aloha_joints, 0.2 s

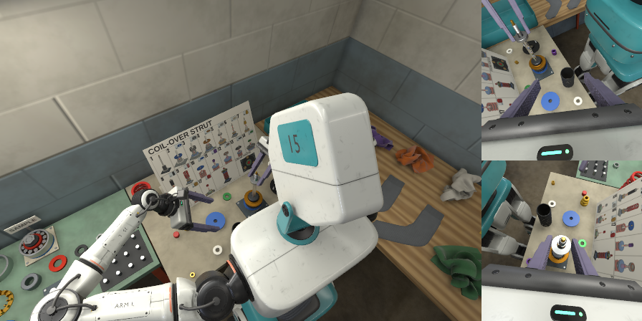R joints 69 53 -61 117 -74 79 -40, 375 -93 1018, -11 56 -82, 98 18 0, 44. L joints 115 71 -116 125 -45 60 -66, 312 131 1034, -18 -67 -72, -96 27 0, 102. Torso joints 388. Base. Camera -60 246 1856, 52 -31 -80, -50 -87 2
[2.005, 1.235, -2.030, 2.187, -0.789, 1.048, -1.159, 0.80, 1.200, 0.924, -1.063, 2.039, -1.286, 1.383, -0.692, 0.34, 0.388, 0.000, 0.000, 0.000]

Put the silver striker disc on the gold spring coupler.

[2.008, 1.235, -2.028, 2.187, -0.786, 1.051, -1.157, 0.80, 1.138, 0.940, -1.127, 2.040, -1.351, 1.302, -0.746, 0.27, 0.386, 0.000, 0.000, 0.000]
